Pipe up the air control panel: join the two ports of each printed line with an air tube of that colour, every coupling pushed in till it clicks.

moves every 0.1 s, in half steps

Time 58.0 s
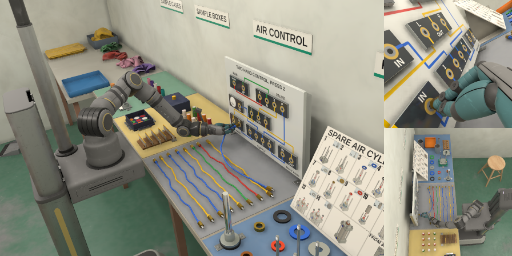C528 R520695617589511545545500411000t512537604i519536603m504536604e418632613

hold
R514496497t502510496i498496498m500498499
R502498489t502501499i499503501m499506501
R495498487t501490500i500515502m499512500
R488498482t502485501i500519502m499521503
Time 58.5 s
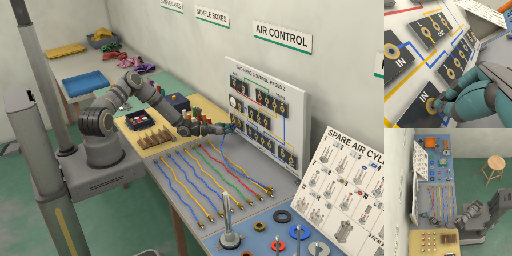C528 R520695617589511545545500411000t511537603i518537603m503538605e418632614

R484498483i500521502m499518501e485496505
R483498485t502490501i500522501m500515499e483496506
R484500491i499513500m502508498
R486500493
hold
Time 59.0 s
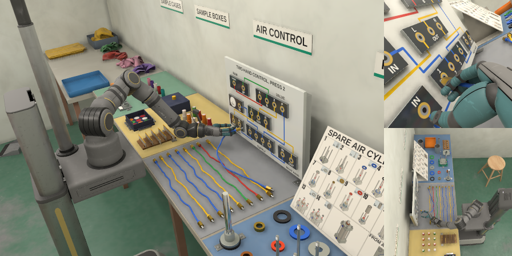C528 R517695615589511545545500411026t513523604i518561605m503562605e415631614

Ri499500501m501499500
Ri499499501m501497500
R500500498i499498501m501496500
Ri499497500m501495500
Ri499497500
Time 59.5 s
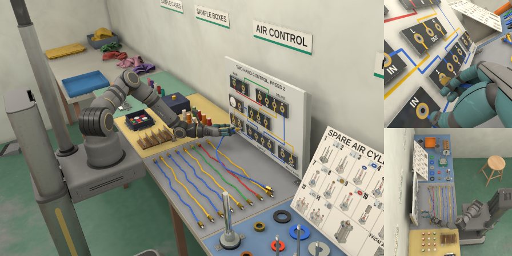C528 R516695614589511545545500411025t513522604i518560606m504560605e415631614

Ri500497500m501496500
hold
Rm501497500
hold
hold
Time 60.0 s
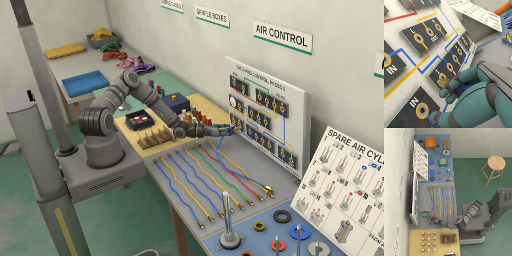C528 R516695614589511545545500411021t513522604i518556605m504556605e415631614

Ri499501500m500498500
R495498495
R474494485
R454492477496494501500
R446494475489482504500i499502500m500499499
